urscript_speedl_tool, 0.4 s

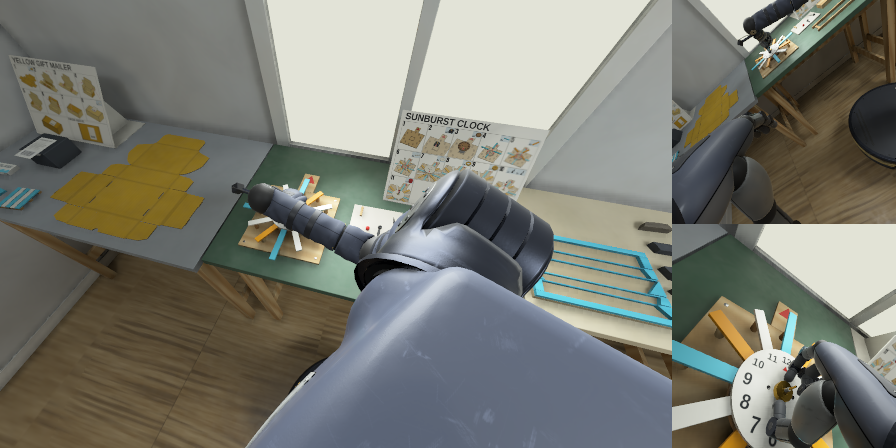R -146 656 501, 0 100 0, 41 0 91, 15, tips 18 26 108, 17 67 109, 7 44 64, -10 43 57, -22 42 51. L -424 468 -256, 0 100 0, -27 0 -96, 96, tips 15 29 113, 21 -122 113, 4 -123 115, -12 -123 111, -29 -118 91. Base. Head -54 55. Camera 700, 0 82 57, 100 0 0

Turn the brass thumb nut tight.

speedl(in_tool([0.004, 0.005, -0.001, 0.02, 0.00, -2.09]), a=5) # right
rq_move(207) # right
set_thumb([0.000, -0.001, -0.004]) # right
set_index([0.001, 0.002, -0.003]) # right
set_middle([0.000, -0.001, 0.023]) # right
set_ring([0.000, -0.010, 0.013]) # right
set_little([0.000, -0.004, 0.016]) # right
speedl(in_tool([0.000, 0.000, 0.000, 0.00, 0.00, 0.00]), a=5) # left
rq_move(0) # left
set_thumb([0.000, 0.000, 0.000]) # left
set_index([0.000, 0.000, 0.000]) # left
set_middle([0.000, 0.000, 0.000]) # left
set_ring([0.000, 0.000, 0.000]) # left
set_little([0.000, 0.000, 0.000]) # left
set_base([0.000, 0.000, 0.000])
set_head([0.00, 0.00])
